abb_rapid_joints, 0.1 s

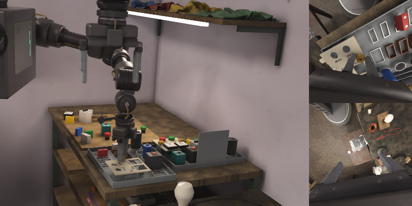R joints 154 46 -148 96 -83 38 -164, 460 -477 448, 0 0 -100, 97 26 0, 110. L joints 82 -5 -106 77 -74 -5 153, 490 -18 66, 0 0 -100, 32 95 0, 31. Torso joints 838. Camera 514 -1391 628, 6 97 -25, 100 -4 7
T_ROB_R: MoveAbsJ [153.8,45.6,-147.6,96.0,-82.9,38.3,-164.0], vmax, fine, tool0;
T_ROB_R: g_MoveTo 110.0;
T_ROB_L: MoveAbsJ [81.5,-4.6,-105.5,76.6,-73.6,-4.6,153.0], vmax, fine, tool0;
T_ROB_L: g_MoveTo 30.6;
Set_torso [837.6];

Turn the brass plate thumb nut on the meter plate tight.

T_ROB_R: MoveAbsJ [153.8,45.7,-147.6,96.1,-82.8,38.2,-163.9], vmax, fine, tool0;
T_ROB_L: MoveAbsJ [83.7,-5.4,-109.6,77.4,-70.1,-1.9,136.8], vmax, fine, tool0;
T_ROB_L: g_MoveTo 18.6;
